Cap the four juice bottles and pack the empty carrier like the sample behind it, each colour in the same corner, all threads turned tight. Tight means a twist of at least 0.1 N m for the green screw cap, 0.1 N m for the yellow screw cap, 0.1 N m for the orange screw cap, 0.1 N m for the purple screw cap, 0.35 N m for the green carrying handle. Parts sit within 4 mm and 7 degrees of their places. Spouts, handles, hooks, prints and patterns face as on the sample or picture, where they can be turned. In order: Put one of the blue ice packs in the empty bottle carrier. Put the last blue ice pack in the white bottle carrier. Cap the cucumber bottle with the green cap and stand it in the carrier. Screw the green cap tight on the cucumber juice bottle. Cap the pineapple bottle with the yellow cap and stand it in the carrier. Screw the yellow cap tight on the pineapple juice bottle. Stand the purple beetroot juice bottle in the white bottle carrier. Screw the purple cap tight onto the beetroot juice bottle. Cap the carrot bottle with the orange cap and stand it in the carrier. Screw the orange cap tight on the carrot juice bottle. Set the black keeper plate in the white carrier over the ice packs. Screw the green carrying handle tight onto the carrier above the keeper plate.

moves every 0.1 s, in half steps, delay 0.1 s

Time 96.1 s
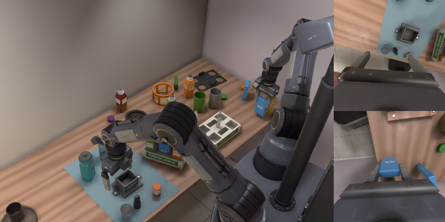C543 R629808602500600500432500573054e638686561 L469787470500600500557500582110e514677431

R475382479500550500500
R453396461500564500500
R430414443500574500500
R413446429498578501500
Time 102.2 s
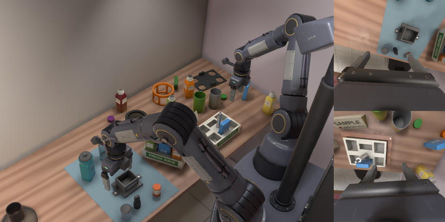C543 R595791596500600500558500582072e627675551 L468787470500600500557500582110e514677431

R559500610502482499500
R559500610502482499500
R559504607502482499500
R558516605503482500500
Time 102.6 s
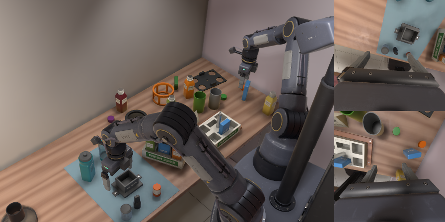C543 R607792620500600499546501589072e630684561 L469787470500600500557500582110e514677431

R552530595501486502500
R536546569502490499500
R524552545502492499500
R511540520
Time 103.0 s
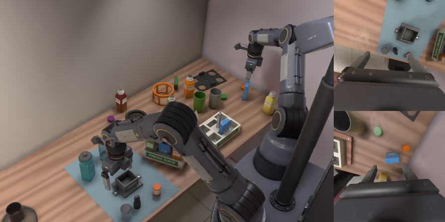C543 R617800639500600499537501593072e632699572 L469787470500600500557500582110e514677431

R504522505
R500508497
R500502497
hold
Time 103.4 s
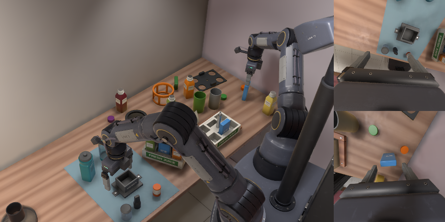C543 R618805640500600500536500593072e632705575 L469787470500600500557500582110e514677431

hold
hold
R497512497
R495526497
R496536495
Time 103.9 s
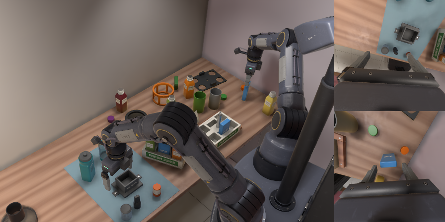C543 R618807640500600500536500593072e632705576 L469787470500600500557500582110e514677431

R497536497501502502500
R499534496
R500526497
R500518497
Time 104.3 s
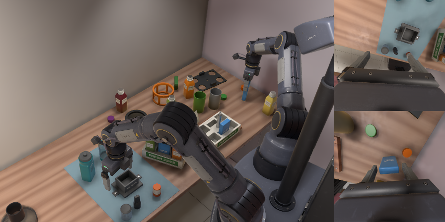C543 R617815640499600500537500593072e631710578 L469787470500600500557500582110e514677431

R500508497
R500502497
hold
hold
